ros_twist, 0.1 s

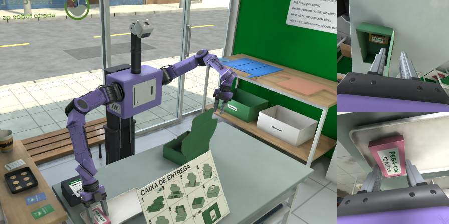R 541 -666 30, 41 -5 -91, 12 99 0, 55. L 561 175 257, -1 -26 -96, 100 4 -2, 34. Base. Camera 1353 -1212 1001, -58 69 -44, 75 66 5

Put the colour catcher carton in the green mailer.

right_twist: {linear: {x: 0.000, y: 0.007, z: 0.180}, angular: {x: 0.00, y: 0.00, z: 0.00}}
right_gripper: {position: 0.045}
left_twist: {linear: {x: 0.000, y: 0.000, z: 0.000}, angular: {x: 0.00, y: 0.00, z: 0.00}}
left_gripper: {position: 0.034}
cmd_vel: {linear: {x: 0.000, y: 0.000}, angular: {z: 0.00}}
